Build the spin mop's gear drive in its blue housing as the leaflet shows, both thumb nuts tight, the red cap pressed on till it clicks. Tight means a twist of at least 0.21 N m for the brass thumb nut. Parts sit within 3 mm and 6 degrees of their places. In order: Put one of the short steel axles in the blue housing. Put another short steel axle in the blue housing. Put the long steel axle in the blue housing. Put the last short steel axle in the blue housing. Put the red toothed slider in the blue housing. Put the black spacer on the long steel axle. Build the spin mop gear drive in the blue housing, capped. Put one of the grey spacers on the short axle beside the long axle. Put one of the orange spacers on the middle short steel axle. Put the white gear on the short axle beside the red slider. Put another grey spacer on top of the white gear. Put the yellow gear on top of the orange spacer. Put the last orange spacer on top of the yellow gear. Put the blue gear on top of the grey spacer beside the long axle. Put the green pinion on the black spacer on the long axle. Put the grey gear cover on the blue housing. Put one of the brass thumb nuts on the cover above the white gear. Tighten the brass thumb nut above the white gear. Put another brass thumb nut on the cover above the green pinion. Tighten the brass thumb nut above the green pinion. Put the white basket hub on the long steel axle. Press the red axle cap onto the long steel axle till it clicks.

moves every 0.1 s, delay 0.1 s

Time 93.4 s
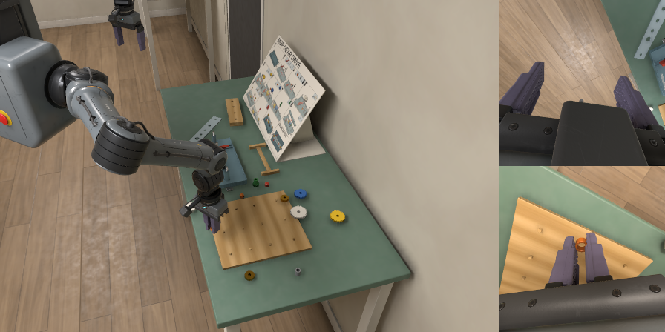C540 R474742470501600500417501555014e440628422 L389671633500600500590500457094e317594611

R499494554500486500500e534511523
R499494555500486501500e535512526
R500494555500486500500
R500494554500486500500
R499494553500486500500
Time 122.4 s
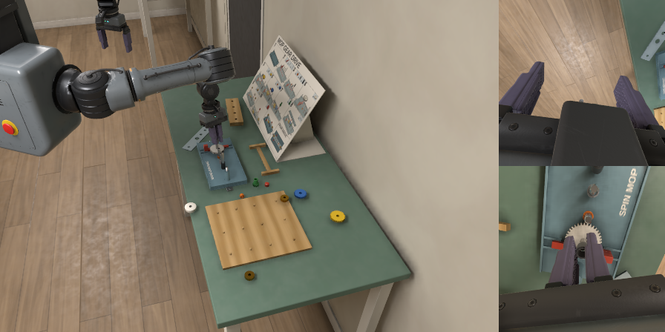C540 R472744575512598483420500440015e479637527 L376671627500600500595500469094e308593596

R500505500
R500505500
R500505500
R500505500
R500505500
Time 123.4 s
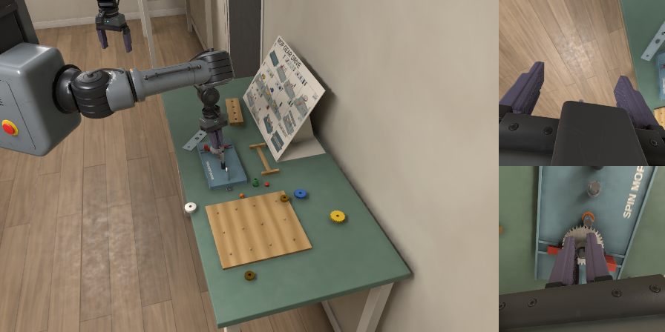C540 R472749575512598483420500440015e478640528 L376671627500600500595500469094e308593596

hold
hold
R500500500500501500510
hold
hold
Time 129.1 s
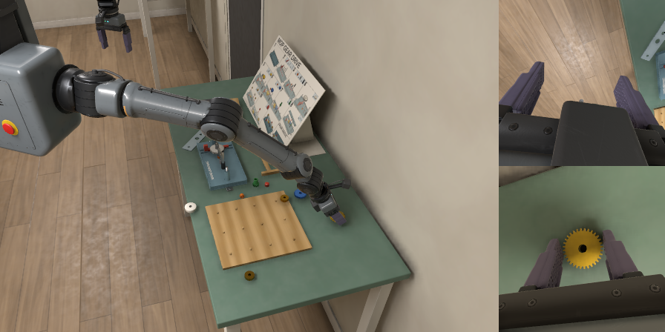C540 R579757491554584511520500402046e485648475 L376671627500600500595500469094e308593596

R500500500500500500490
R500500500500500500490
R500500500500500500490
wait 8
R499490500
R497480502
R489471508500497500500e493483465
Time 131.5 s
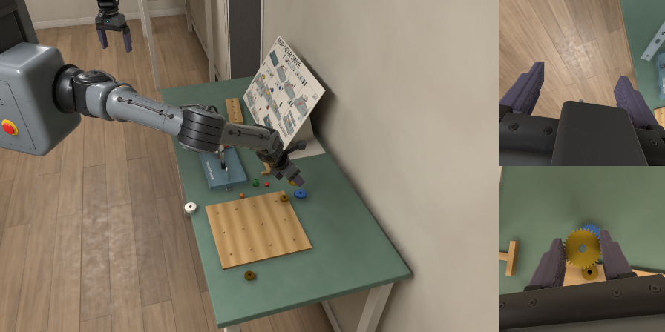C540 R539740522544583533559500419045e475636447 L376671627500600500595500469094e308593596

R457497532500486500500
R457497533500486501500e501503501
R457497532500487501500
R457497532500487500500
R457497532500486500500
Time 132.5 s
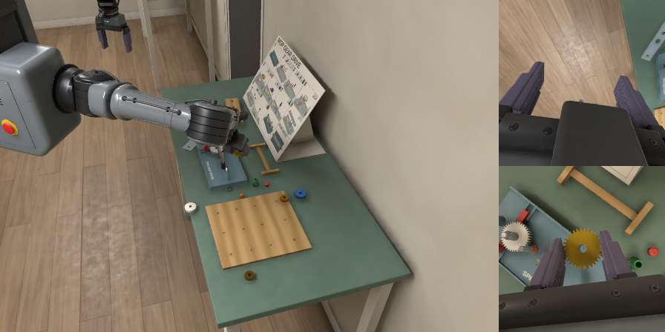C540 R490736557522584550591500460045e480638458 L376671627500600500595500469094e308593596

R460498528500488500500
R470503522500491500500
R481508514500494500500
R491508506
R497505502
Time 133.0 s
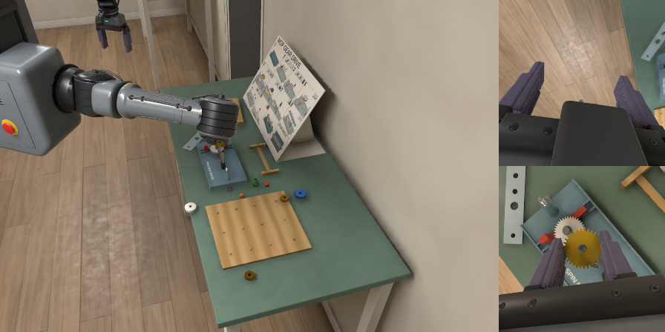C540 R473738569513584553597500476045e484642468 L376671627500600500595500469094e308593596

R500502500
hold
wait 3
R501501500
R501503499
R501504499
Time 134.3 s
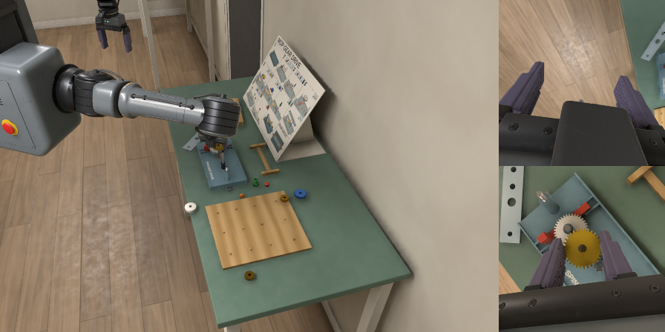C540 R474742568513584553597500476045e484643470 L376671627500600500595500469094e308593596

R500505500
R499505500
R500505500
R500505500
R500505500
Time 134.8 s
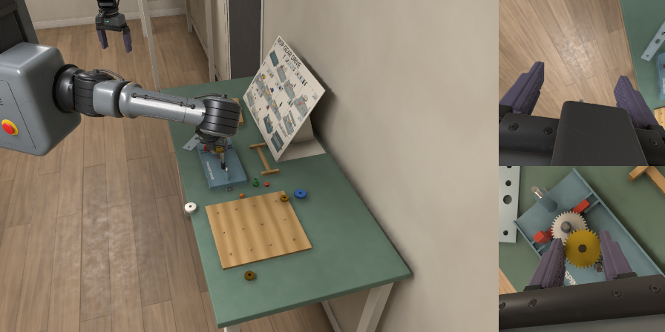C540 R474744568513584553597500476045e484643471 L376671627500600500595500469094e308593596

R500505500
R500504500
R500504500
R500505500
R500505500
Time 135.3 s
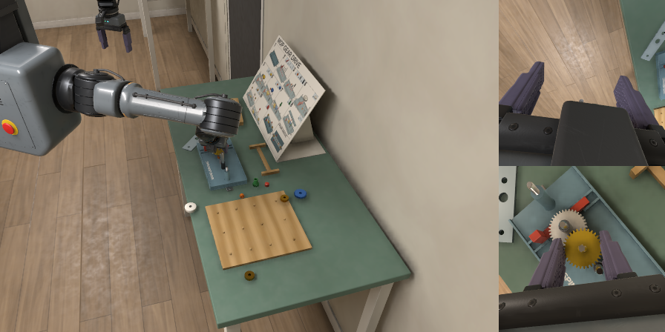C540 R474747569513584553597500476045e485644472 L376671627500600500595500469094e308593596

R500505500
R500505500
R500504500
hold
hold
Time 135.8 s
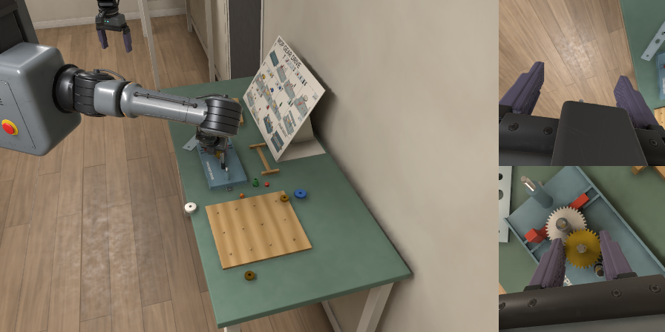C540 R474750569513584553597500476045e485645473 L376671627500600500595500469094e308593596

R500500500500500500511
hold
hold
hold
R500498500
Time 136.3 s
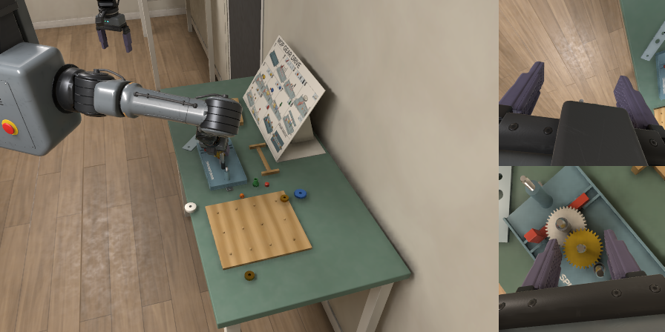C540 R474750569513584553597500476056e485645473 L376671627500600500595500469094e308593596

R500489499
R500478499
R502464498500499500500
R504454493501497500478
R509458480503494500500e484487455 Le499500500
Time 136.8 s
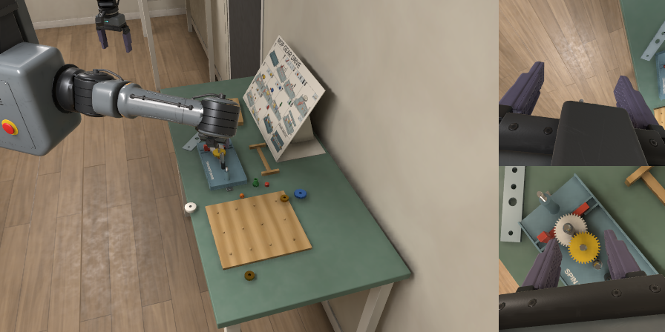C540 R474734567512583554598500478056e483640464 L376671627500600500595500469094e308593596

R515472467504490499500e477489446
R518490458505487499500e473488448
R520504454506486500500e474487458
R521510454507486500500e477489467
R521511453507486500500e482490478
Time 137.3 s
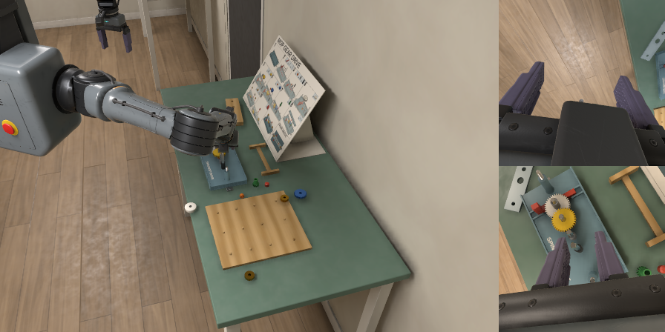C540 R484729545499577564600500502034e469634439 L376671627500600500595500469094e308593596

R520511453506486501500e487492485
R520513454506486501500e493496492
R517518460505488501500e500502500
R513524467504490501500
R508526481503494501500
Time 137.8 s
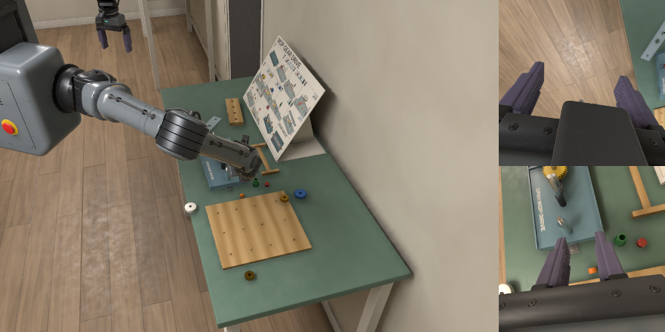C540 R494738521481570569597500526034e467633436 L376671627500600500595500469094e308593596

R504525492501497500500
R501518498
R500509499
R500504499
hold
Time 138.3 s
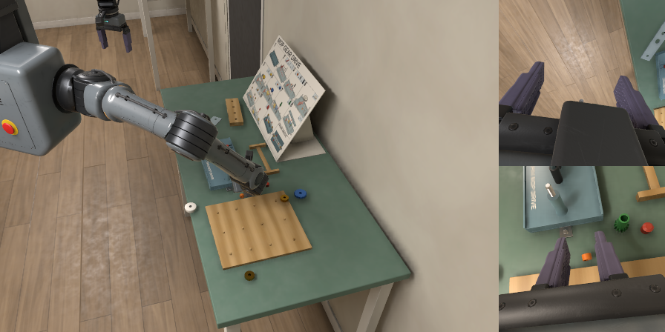C540 R495747519480569569596500528034e470636441 L376671627500600500595500469094e308593596

hold
hold
R500509500500499500500
R500518500500498500500
R500522501500498500500
R500523500500499500500
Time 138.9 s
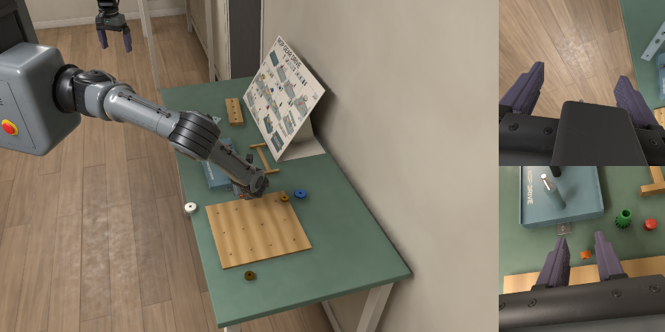C540 R495752519478569569595500530034e474639445 L376671627500600500595500469094e308593596

R500516500
R500508500500500500500
Re503500505
hold
hold
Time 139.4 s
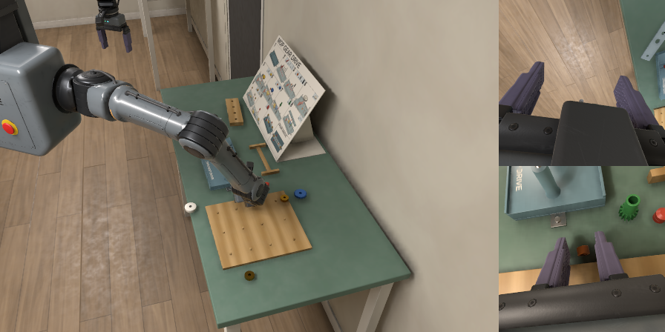C540 R495758519478569569595500531034e476641450 L376671627500600500595500469094e308593596

R500500500500500500466
hold
hold
hold
hold
hold
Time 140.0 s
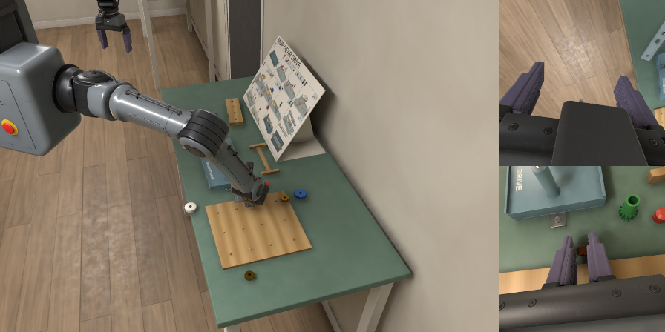C540 R495758519478569569595500531015e476641450 L376671627500600500595500469094e308593596

hold
hold
R500492499497500499500
R501485498492500498500
R502489494480500494500
R502496492469500491500
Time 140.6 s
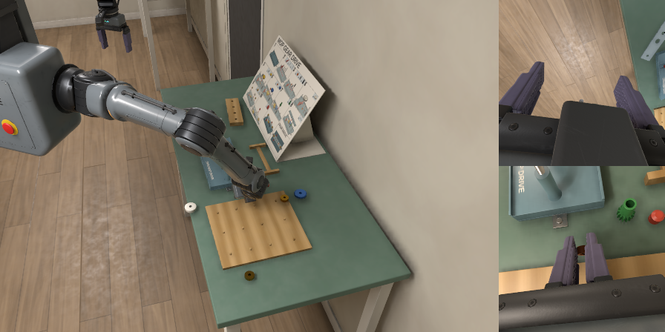C540 R496754518482580558595500530014e474635446 L376671627500600500595500469094e308593596

R503499489463499489500
R504500485457499487500
R504500484456500486500
R504500488463500488500
R503502493474500492500
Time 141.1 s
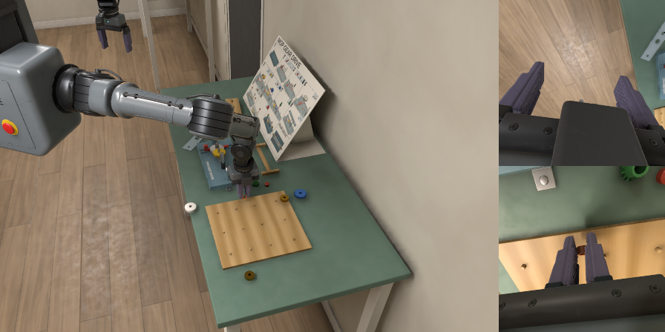C540 R498753510503599489595500530014e482638462 L376671627500600500595500469094e308593596

R501503497487500496500
R500504499495500498500
hold
hold
hold
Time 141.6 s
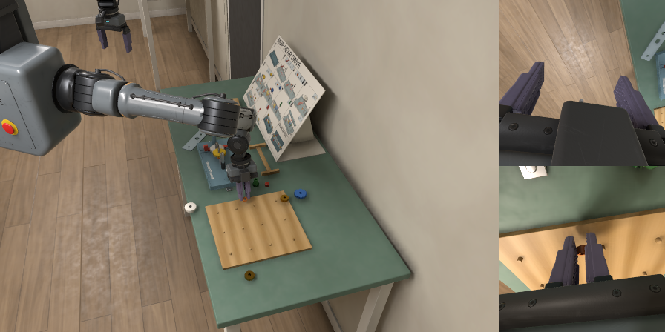C540 R498754509507597477595500530014e484642469 L376671627500600500595500469094e308593596

hold
R500502500500499500500
R500504500
R500505500
R500505500
R500504500
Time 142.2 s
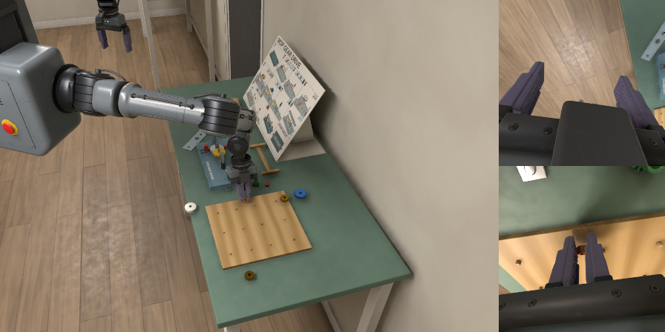C540 R498756509507597477595500531014e484642470 L376671627500600500595500469094e308593596

R500504500
hold
R500501500
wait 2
R500501500501500500514
hold
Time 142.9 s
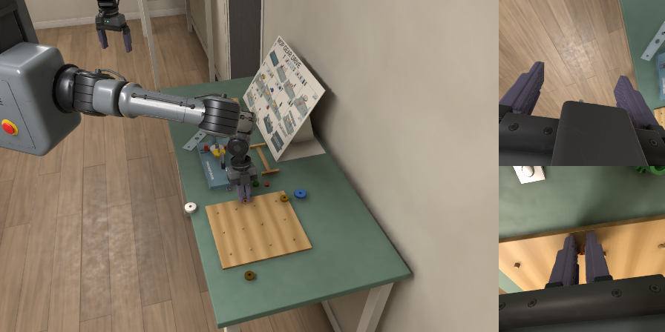C540 R498757509507597477595500531014e484643470 L376671627500600500595500469094e308593596

hold
hold
hold
hold
R500497500
R500490500
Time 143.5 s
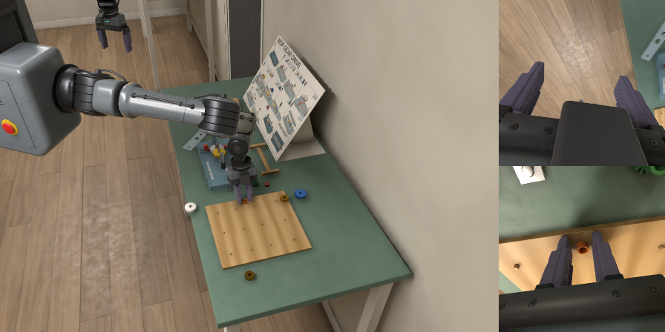C540 R498758509507597478595500531028e484642470 L376671627500600500595500469094e308593596

R500482500500503500500
R499479499501516500500
R499480499502530501500
R499487499503539501500
R498494499504545500500
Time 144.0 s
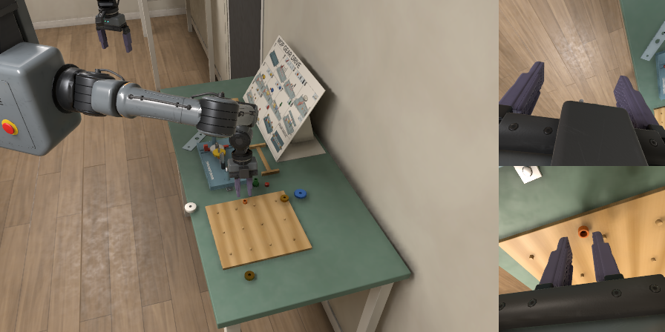C540 R498748509498598480600500491028e483639465 L376671627500600500595500469094e308593596

R498497499504547499500e497497489
R499498500503547498500
R500498500503547498500
R500498499503547498500e494496485
R501499499502548497500
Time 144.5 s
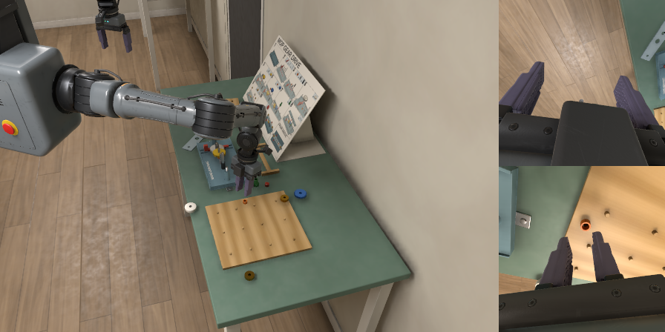C540 R497746509489599491562500421028e480636458 L376671627500600500595500469094e308593596

R501499500501548496500
R501499499500547496500
R502499499500547496500e494499486
R502499499500547496500
R502499498499547497500
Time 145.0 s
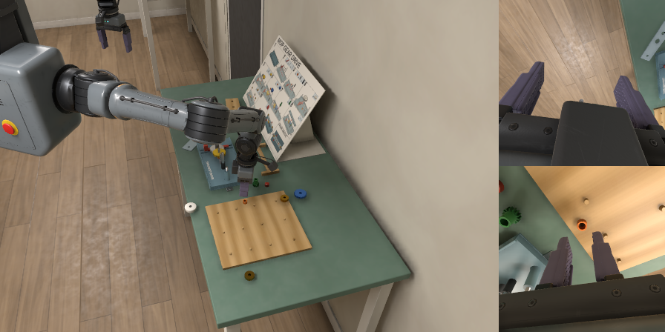C540 R498746509494600501475500403028e477635451 L376671627500600500595500469094e308593596

R502500497498546497500
R502500498498543497500
R501500499498534498500e500504499
R501499499499524499500
R500500499499514500500
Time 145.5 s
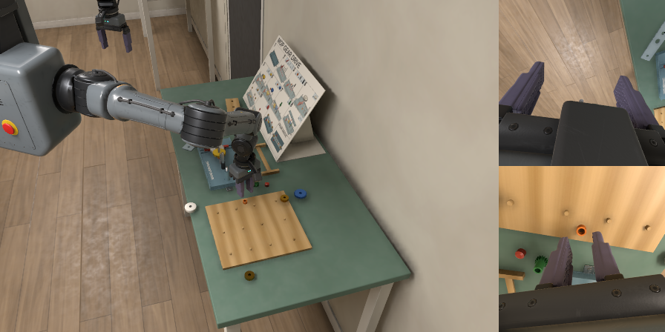C540 R499746508500600500415500447028e476636450 L376671627500600500595500469094e308593596

R500500498499506500500
R500500500
hold
hold
R500502500
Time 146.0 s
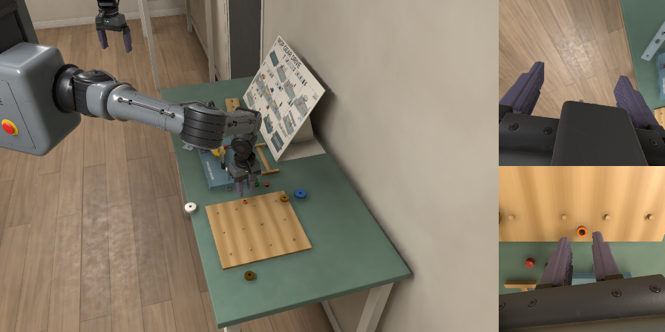C540 R499746507500600500411500455028e476636450 L376671627500600500595500469094e308593596

R500510501
R499519503
R499525503
R499525501
R500517500
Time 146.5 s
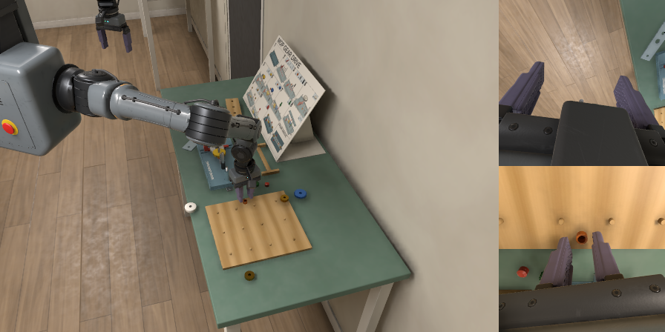C540 R499756508500600499411500455028e479638456 L376671627500600500595500469094e308593596

R500508500
R500503500
hold
hold
R500499500500500500472
hold
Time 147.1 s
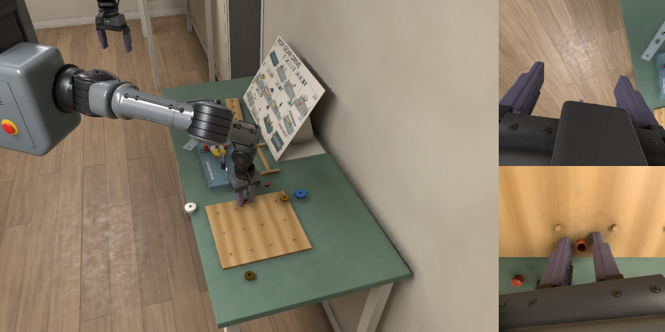C540 R499758508500600500411500455028e480638457 L376671627500600500595500469094e308593596

hold
hold
hold
hold
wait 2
R500491501
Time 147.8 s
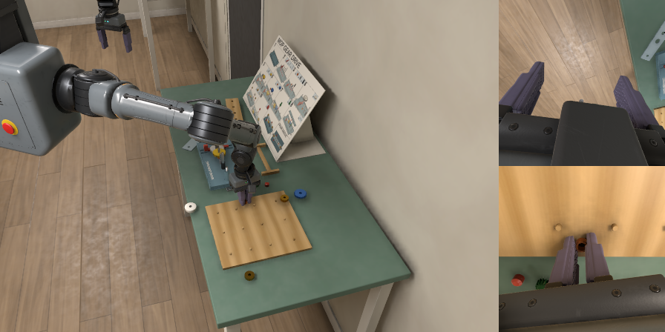C540 R499758508500600500411500455015e480638457 L376671627500600500595500469094e308593596

R499481502
R497470509500501500500
R493463518500502500500e497500493
R488467529500503500500
R484476538500503500500
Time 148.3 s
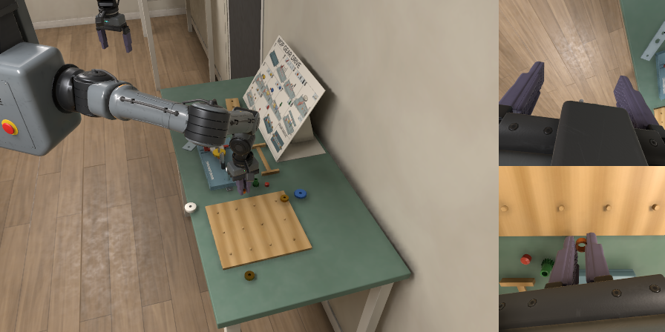C540 R496744514501600500410501457015e478637454 L376671627500600500595500469094e308593596

R481484543499503501500
R481488545499504501500
R481489545500504500500
R481489545500504500500
R480489545500504500500
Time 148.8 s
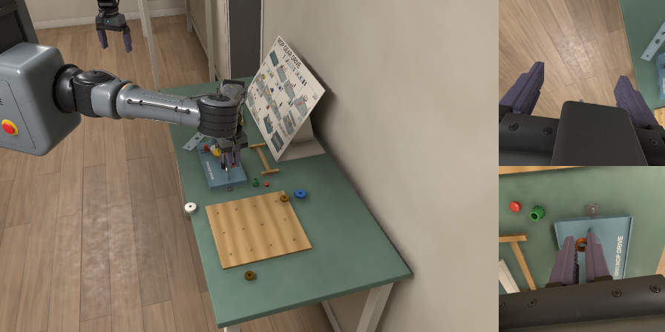C540 R486735537501600499407500463015e485641472 L376671627500600500595500469094e308593596

R481489545500504500500
R481491545500504500500
R482496543500503500500
R485508535500503500500e500502537
R489519524e498505529
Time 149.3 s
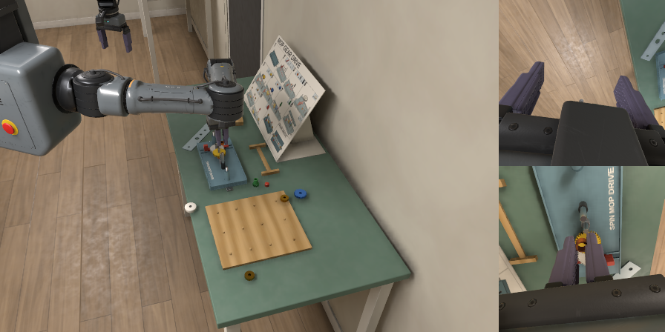C540 R476732562500600499405500470015e486643495 L376671627500600500595500469094e308593596

R494523514501501500500e498509517
R498523505e499507507
R500515500
R500506500
hold
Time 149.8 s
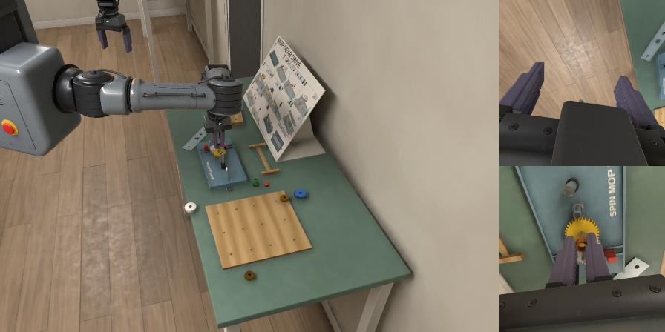C540 R473742567501600500404500472015e486646501 L376671627500600500595500469094e308593596

R500501500
hold
hold
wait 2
R500502500
R499503500
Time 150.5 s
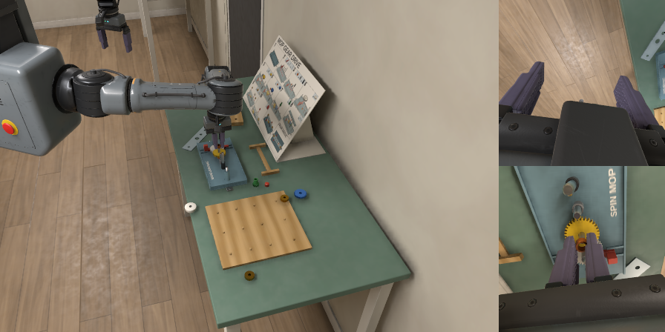C540 R473743567500600500404500472015e486647501 L376671627500600500595500469094e308593596

R499504500
R500505500
R501505500
R500505500
R500505500
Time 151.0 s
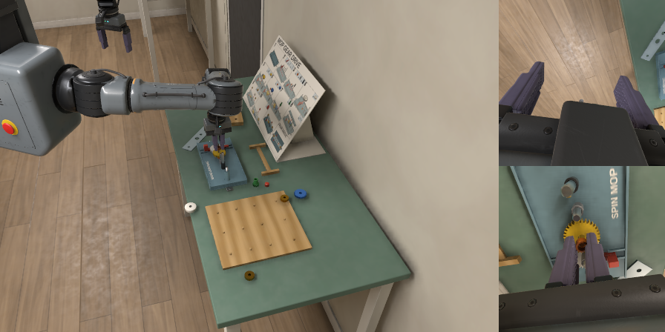C540 R473745567500600500404500472015e486647501 L376671627500600500595500469094e308593596

R500505500
R500504500
R500504500
R500505500
R500504500
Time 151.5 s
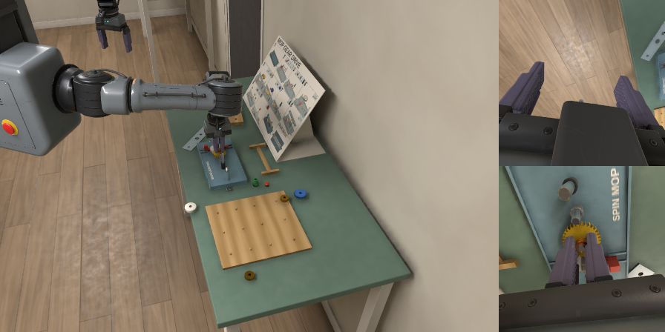C540 R473748567500600500404500472015e485648502 L376671627500600500595500469094e308593596

hold
hold
R500500500500500500510
hold
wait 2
R500498500
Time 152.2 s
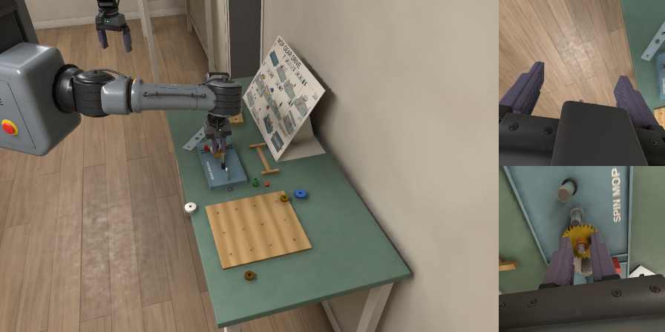C540 R473748567501600500404500472025e485649502 L376671627500600500595500469094e308593596

R501490500
R503480499500500500532
R512470493
R521466485
R532477478
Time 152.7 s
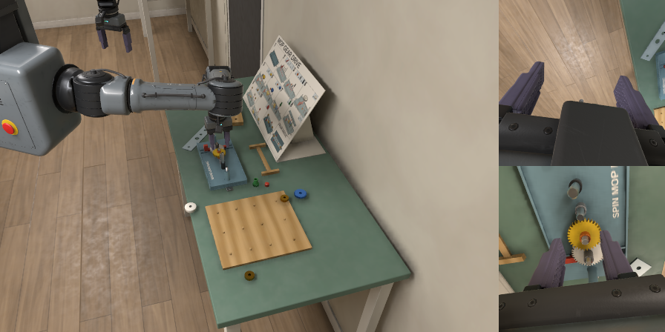C540 R477738565501600500404501472057e486644495 L376671627500600500595500469094e308593596

R540492473
R543500471
R544503471
R544504471
R544504471
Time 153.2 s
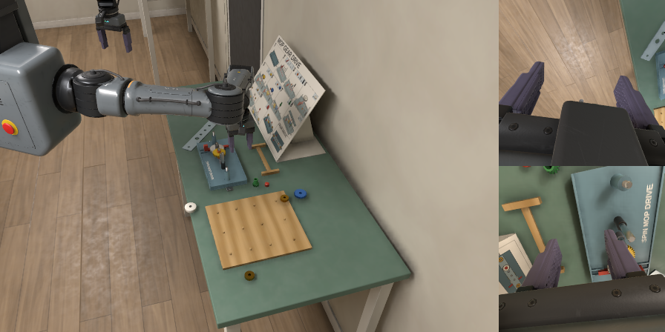C540 R499735550500600500404500472057e486642482 L376671627500600500595500469094e308593596

R544503471
R544503471
R543503471
R543504472
R544504472
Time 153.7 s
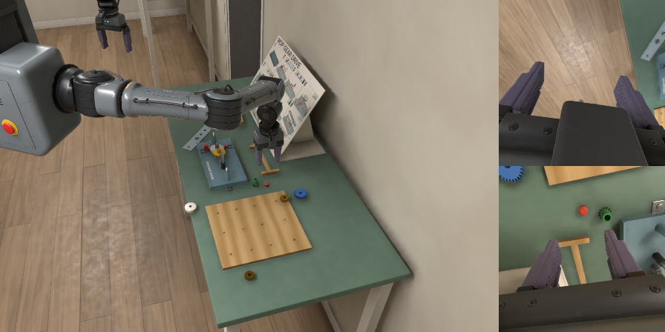C540 R524737534500600500404500472057e486642477 L376671627500600500595500469094e308593596

R544504472
R542505472
R538508475e503504521
R526514483
R514518492
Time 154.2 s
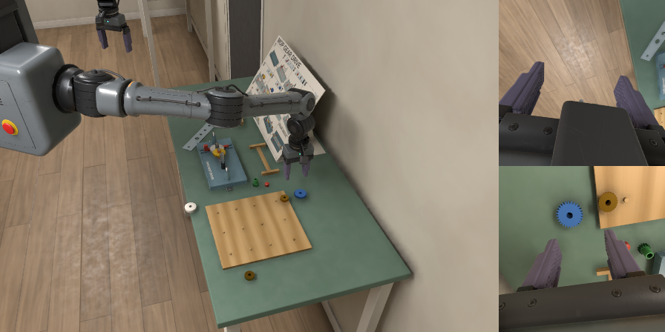C540 R546740519500600500404500472057e486645486 L376671627500600500595500469094e308593596

R504516496
R501508500
hold
hold
hold
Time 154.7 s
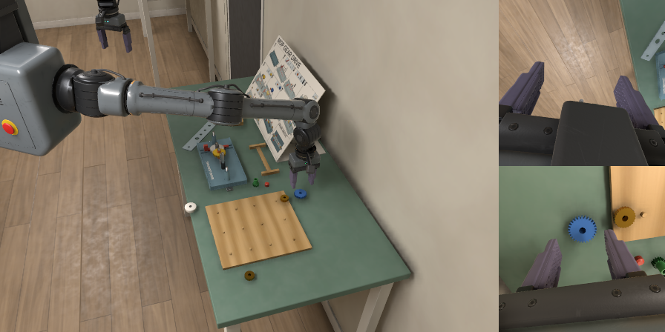C540 R548746518500600500404500472057e486647489 L376671627500600500595500469094e308593596

R499511500
R499521501
R498527501
R500526500
R500517499
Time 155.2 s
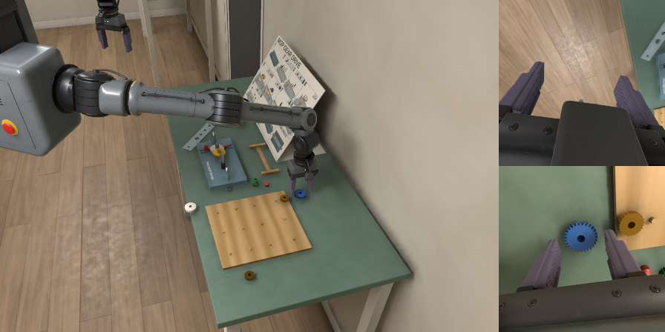C540 R548756518500600500404500472057e485653494 L376671627500600500595500469094e308593596

R500508500
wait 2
R500500500500500500460
R500500500500500500460
R500500500500500500460
hold
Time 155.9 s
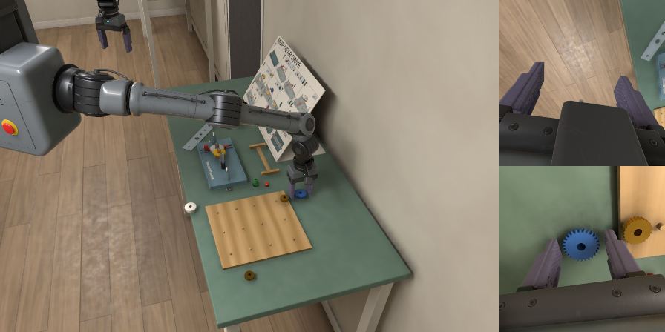C540 R548758518500600500404500472057e485654494 L376671627500600500595500469094e308593596

R500500500500500500460
R500500500500500500460
hold
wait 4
R500491500
R498480501
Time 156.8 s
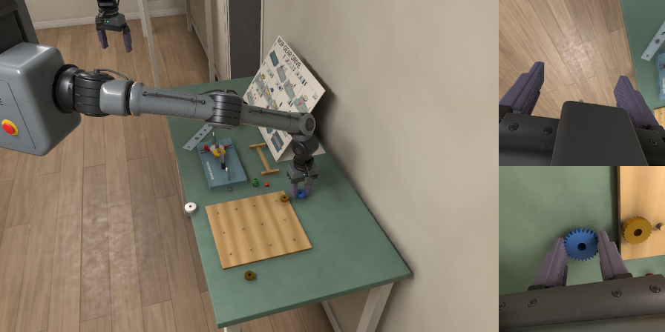C540 R548758518500600500404500472040e485653494 L376671627500600500595500469094e308593596

R491468505
R481463511
R470468517
R461477521
R457484524
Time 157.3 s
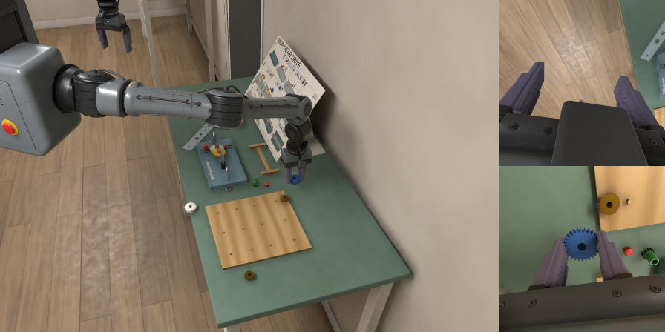C540 R538741524501600500404501472040e486643478 L376671627500600500595500469094e308593596

R457486524
R457486525
R457486525
R456487524
R456487524
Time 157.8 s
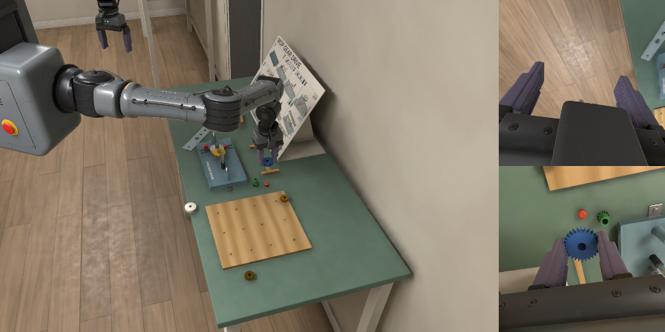C540 R514733537501600500404501472040e485641474 L376671627500600500595500469094e308593596

R457486525
R458486525
R458487524
R457489524e503499519
R460496523e503499522
